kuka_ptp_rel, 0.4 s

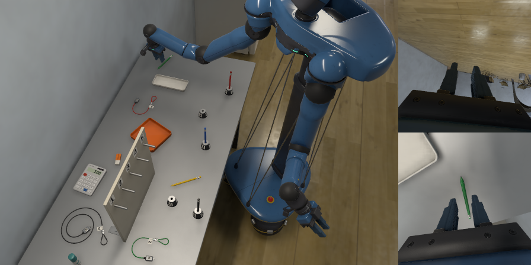R joints 52 41 66 -11 -108 96, 398 -690 64, -17 -8 -98, 48 -87 -1, 30. L joints 41 -2 120 -51 -96 65, 241 586 95, -37 70 -61, -86 -50 -6, 30. Torso joints 668. Base. Camera 898 853 1476, -26 -54 -80, -89 46 -2

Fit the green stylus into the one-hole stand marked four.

R: PTP_REL {A1 12.78, A2 -0.10, A3 1.68, A4 26.45, A5 -0.97, A6 -4.57}
L: PTP_REL {A1 0.04, A2 0.08, A3 -0.17, A4 0.03, A5 0.05, A6 0.02}
